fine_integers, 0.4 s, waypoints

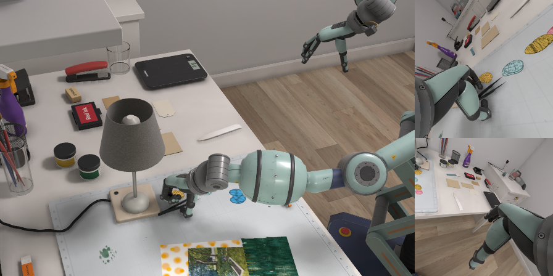R 450 42 220, 0 0 -100, 100 0 0, 96, tips 15 -12 123, 21 106 124, 4 106 125, -13 107 122. L 681 545 3, 13 21 -97, -88 47 -2, 16, tips 16 -25 106, 17 -69 107, 6 -43 74, -10 -40 66. Camera 295 1382 984, 27 -73 -63, -92 -38 4
45041,4249,21997,-22196,-22232,-27,9600,1492,-1201,12307,2112,10562,12425,394,10631,12533,-1256,10666,12164,68130,54509,257,-15089,24955,1592,1564,1559,-2529,10577,1726,-6850,10662,609,-4337,7389,-1002,-4038,6610

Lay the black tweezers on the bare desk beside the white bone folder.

45137,4310,21956,-22206,-22230,-24,9600,1492,-1201,12307,2112,10562,12425,394,10631,12533,-1256,10666,12164,68034,54453,-100,-15091,25013,1672,903,1761,-2931,10628,1785,-6277,10799,609,-4341,7403,-1004,-4037,6620
